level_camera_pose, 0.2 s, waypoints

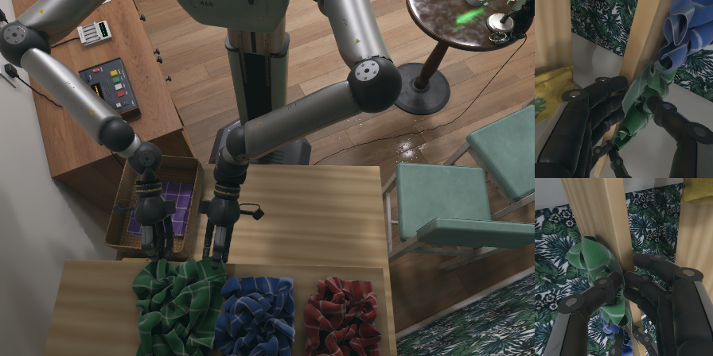R -286 881 161, 7 49 -87, 10 86 50, 0, tips 0 -10 145, 23 19 147, 0 7 147, -23 5 147. L -146 882 159, -20 50 -84, 15 -83 -53, 24, tips 0 37 145, 23 -5 147, 0 -5 147, -23 -5 147. Base. Camera 2008, -2 93 38, 100 3 0
R429720290507549413510586550000t500500500i500500500m500500500r500500500 L464721290480550416515417447024t500500500i500500500m500500500r500500500 B500500500

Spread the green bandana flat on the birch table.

Rt500506500m500494500r500495500 L464721290480550416515417447021t500499500i500501500m500501500r500501500
